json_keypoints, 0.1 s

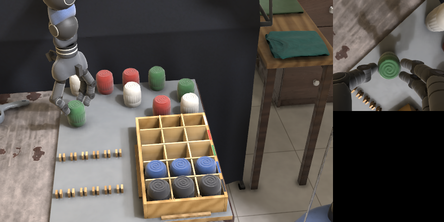R 529 -848 96, 0 -1 -100, -100 5 0, 47, tips 0 -35 176, 15 34 178, -15 34 178. Camera 1306 69 972, -64 -47 -61, -59 81 -1
{"arm": {"points": [529.0, -846.1, 216.4, 562.8, -849.2, 96.6, 496.1, -845.8, 96.3], "thumb": [0.0, -35.0, 176.3], "index": [15.2, 34.3, 177.9], "middle": [-15.2, 34.4, 177.8]}}

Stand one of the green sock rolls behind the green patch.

{"arm": {"points": [528.2, -844.9, 236.3, 554.5, -847.7, 116.4, 502.9, -845.0, 116.2], "thumb": [0.0, -31.2, 175.0], "index": [15.2, 30.7, 177.2], "middle": [-15.2, 30.8, 177.1]}}
